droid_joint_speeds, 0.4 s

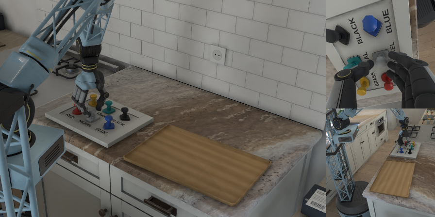R joints 22 53 36 104 -47 40 -98, 713 52 984, 0 0 -100, -76 65 0, 37, tips 0 -31 176, 30 29 178, 0 30 178, -30 28 178. Torso joints 680. Camera -863 -718 1913, 85 25 -47, 29 -96 2

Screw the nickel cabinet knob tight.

[0.00, 0.00, 0.00, 0.00, 0.00, 0.00, 0.00, 0.82, 0.000, 0.020, 0.000, 0.000, -0.019, 0.001, 0.000, -0.023, 0.000, 0.000, 0.000, 0.000, 0.000]
